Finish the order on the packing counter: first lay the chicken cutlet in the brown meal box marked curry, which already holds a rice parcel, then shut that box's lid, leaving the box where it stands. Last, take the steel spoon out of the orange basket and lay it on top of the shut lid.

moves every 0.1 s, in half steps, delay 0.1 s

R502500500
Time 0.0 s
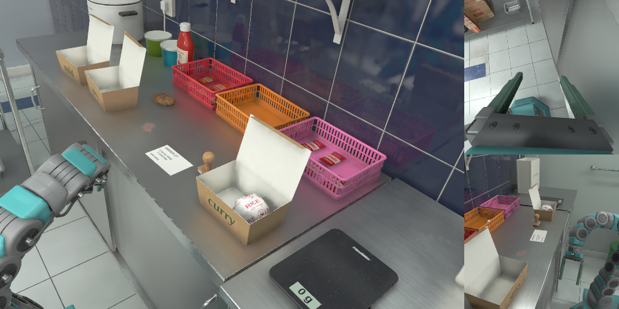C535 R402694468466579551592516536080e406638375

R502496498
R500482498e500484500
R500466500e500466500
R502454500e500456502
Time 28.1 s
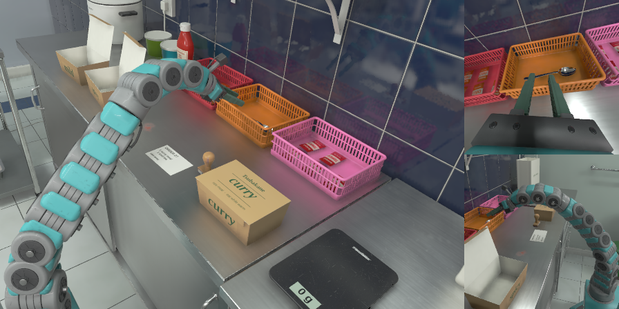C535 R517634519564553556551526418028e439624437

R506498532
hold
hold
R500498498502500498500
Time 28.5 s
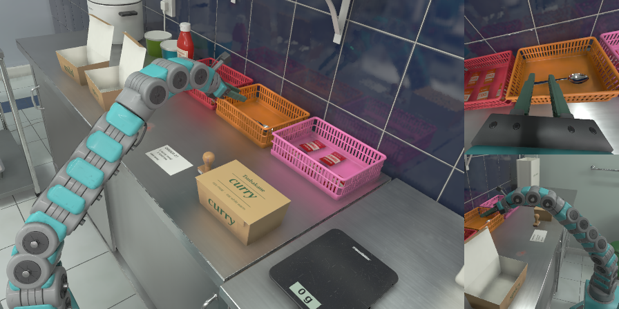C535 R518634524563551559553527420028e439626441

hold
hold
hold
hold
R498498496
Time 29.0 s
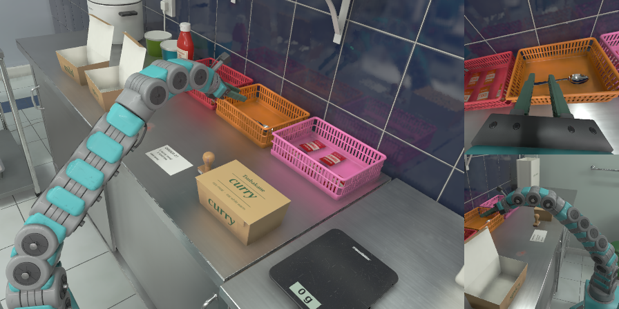C535 R518634524563551559553527420028e439626440

hold
hold
hold
R508518500498500502500e510504504
R518538503494500506500
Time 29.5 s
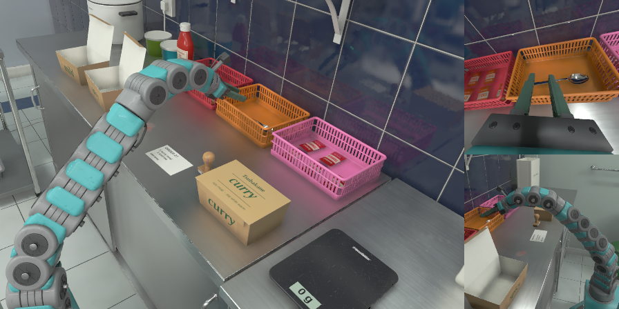C535 R518635524563551559553527420028e440626440

R520544501494500508500
R510538500494500506500
R497522490496500504500
R483506481
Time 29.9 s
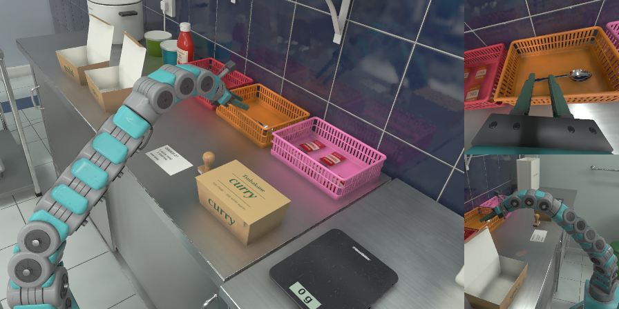C535 R521644524560557556552525419028e442628442

R469500470498500502500
R460500462498498504500
R452500456498498504500
R448502453498498506500
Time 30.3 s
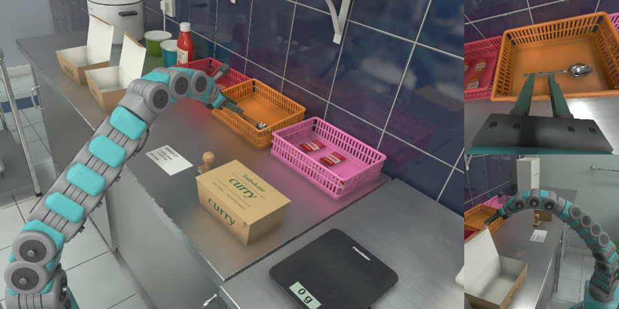C535 R514644518559558556552525418028e441623429

R448502453498498506500
R450500453498498506500
R448500455496498504500
R448500453496498504500
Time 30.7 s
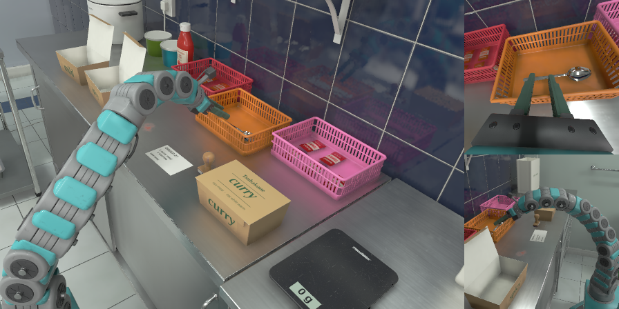C535 R503645509557561555553524419028e438619416

R448500453498498506500
R450498457498498506500
R458498464498498504500
R469498472498498504500
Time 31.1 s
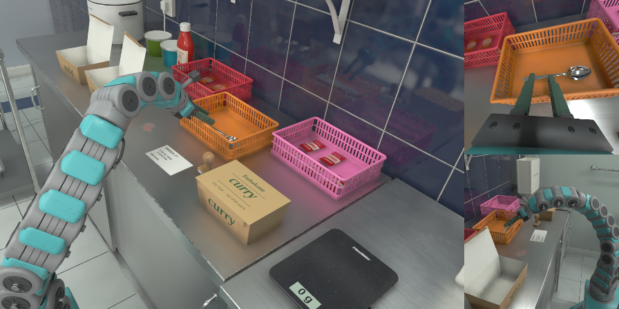C535 R492645500555563554553524419028e434616405

R477498479
R483496483498500502500
R493490490500510502500
R502484496502520504500
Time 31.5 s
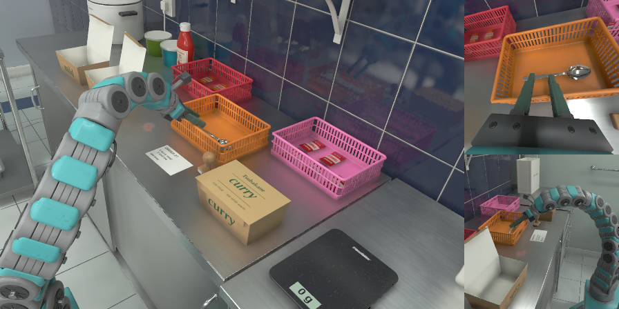C535 R487644496555564554552524418028e432615403

R506480498502526504500
R508474496502528502500
R510476497504530502500
R508478496504530502500
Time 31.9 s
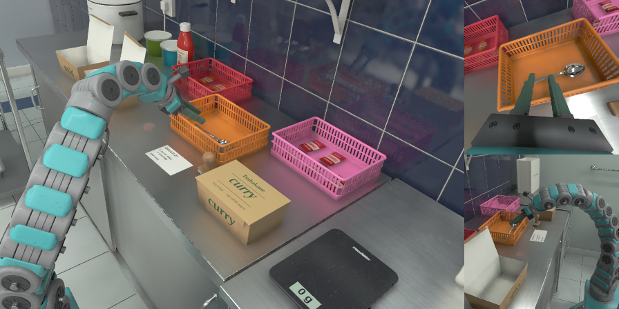C535 R489640496562565543535526410028e426612412

R512482495504530500500
R514490493502530500500
R516494491502530502500
R519494489504530502500
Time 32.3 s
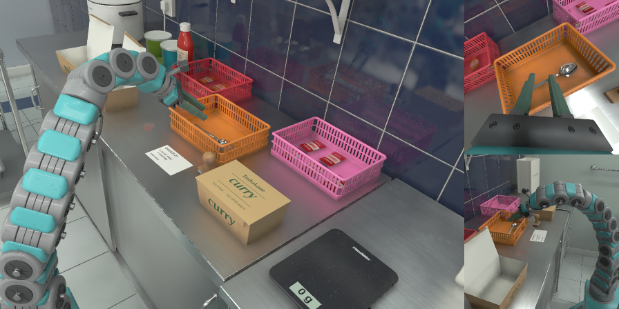C535 R492637495570566529511529405028e421612423

R519498489504532502500
R517498489502530502500
R517494489502530500500
R517498489502530500500
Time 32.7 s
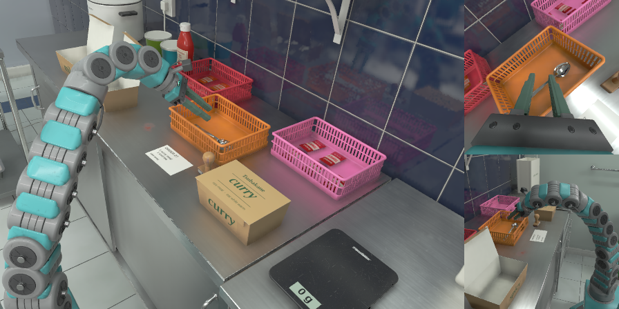C535 R495637493573567514489531406028e419614434

R514496491502526502500
R510498491502520502500
R506498492502512500500
R502498494500504498500
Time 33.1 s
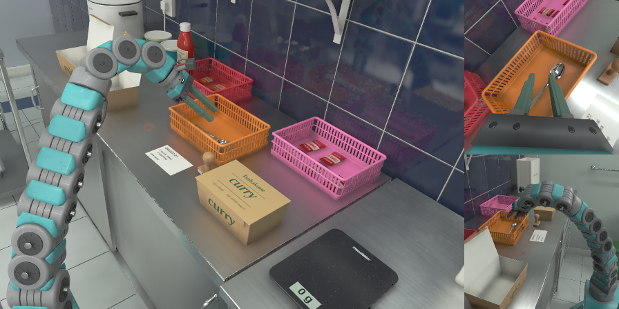C535 R498636492573568505475533409028e418617443

hold
hold
hold
hold
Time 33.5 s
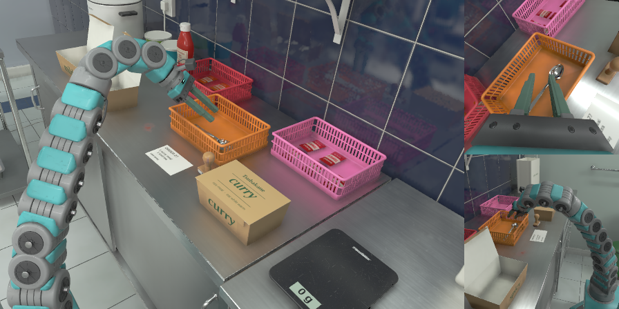C535 R498637492574567504475533409028e418617443

R502518496496500506500
R502538496489500511500
R502548500489500515500
R502548500493502516500
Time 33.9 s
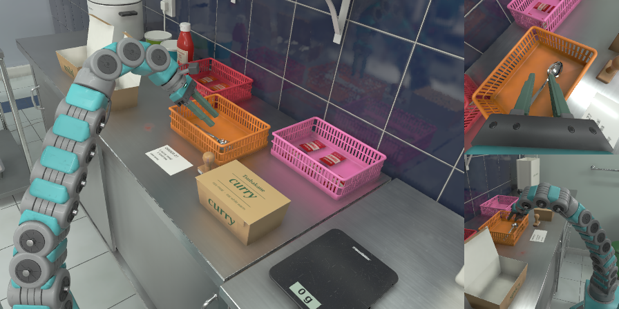C535 R498645492568574499472525407028e420619447

R504542500495504514500
R502534502498504510500
R500530504498504508500
R500526502498502508500e509512522
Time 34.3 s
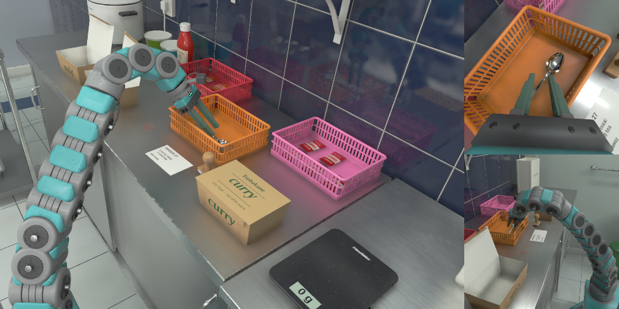C535 R499652493563578496468521408028e423622451

R500524504498502508500e511512523
R500520502498502508500e509512520
R500512498
hold
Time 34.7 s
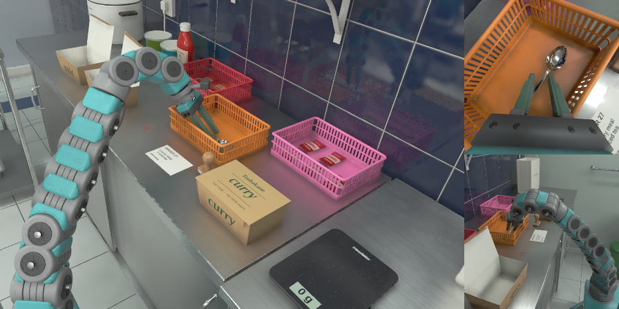C535 R499657494558581494466518408028e425624454

hold
R500498498500500500472
hold
hold
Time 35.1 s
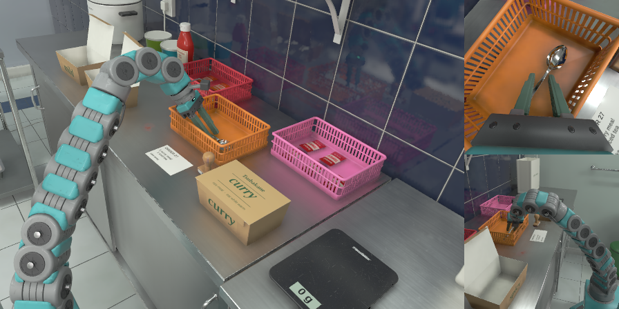C535 R499657494558581494466518408028e425624455

hold
hold
hold
hold
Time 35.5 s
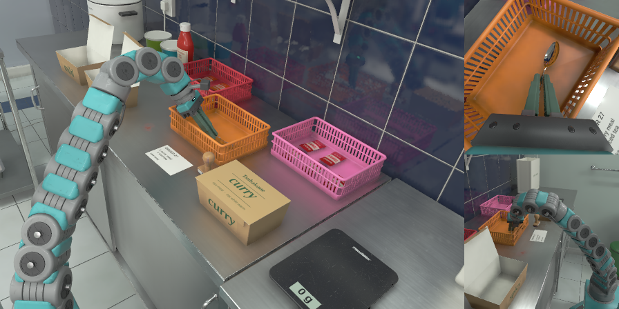C535 R499657494558581494466518408002e425624454

hold
hold
hold
R498470492502498492500
R499442486505496484500
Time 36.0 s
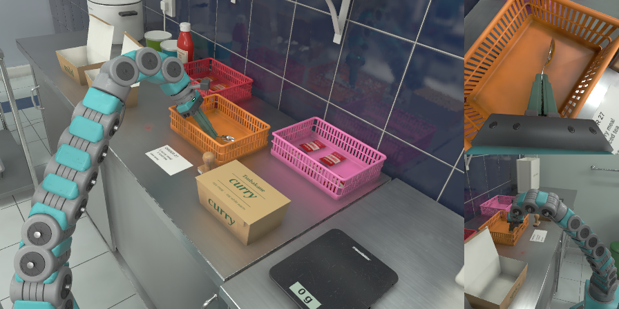C535 R499654494560580495467519407001e424623453

R497422482507494478500
R499416480507492476500
R504412468507496472500
R510416452505500472500
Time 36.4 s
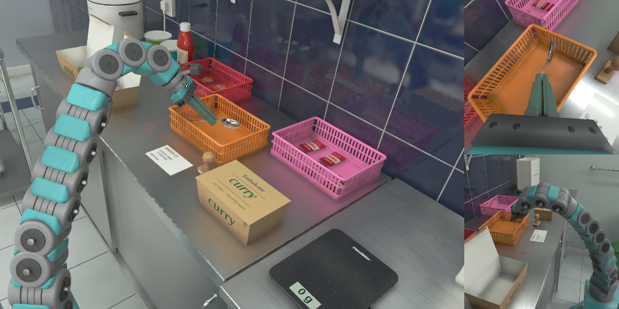C535 R499637489574568501475529408001e419616442

R517436435501506478500
R524454415501512488500
R529478401500516498500
R529490395502520504500
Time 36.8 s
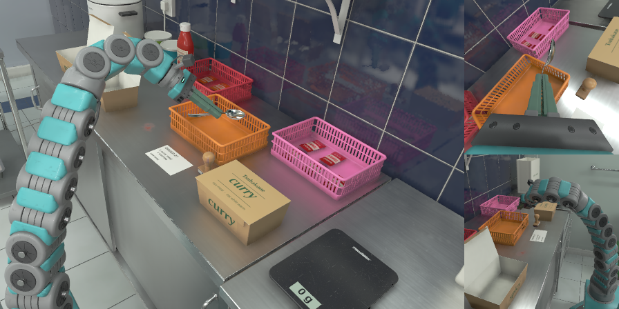C535 R503627472580560495471532410001e418612429

R531498393502520508500
R531500397501520510500
R529500395501520510500
R527498395500520510500
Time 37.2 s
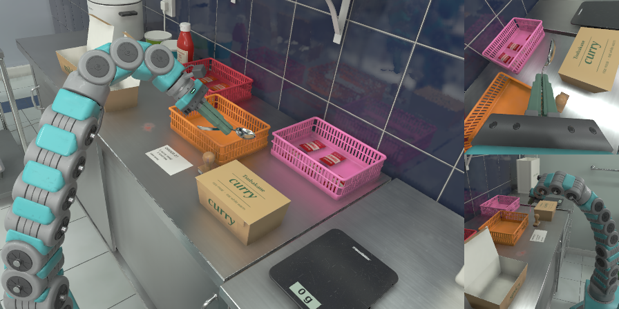C535 R510627449575565485457531415001e423609419

R529498393500520510500
R531500395502522508500
R529498395502522508500
R527498401500520508500
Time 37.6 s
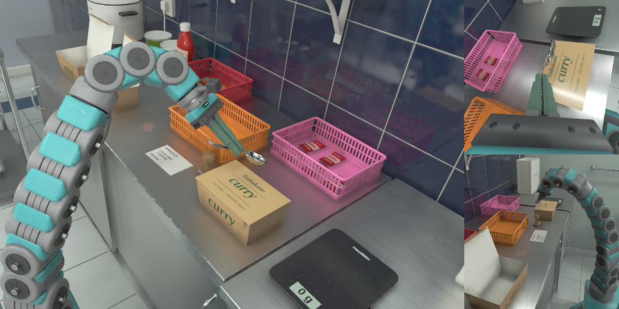C535 R516627427567570476442529423001e429609412

R522500419500516508500
R517500439500512506500
R508498466
R503498488
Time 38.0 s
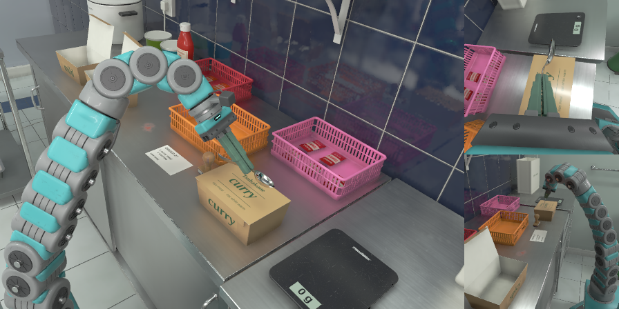C535 R520627414562573470435526429001e433609411

hold
hold
hold
hold
R498518498500502504500
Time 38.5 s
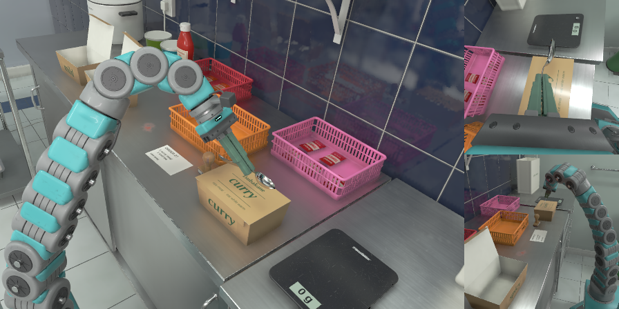C535 R520627414562573470435526429001e433609411

R498538498500504510500
R498538496501502510500
R498528498502502508500
R498522496502502506500
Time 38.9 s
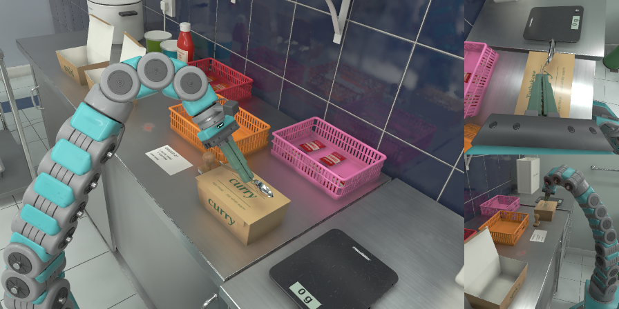C535 R519634414557576469432522430001e436610409

R498522500500502506523
R498512498500500504500
hold
hold
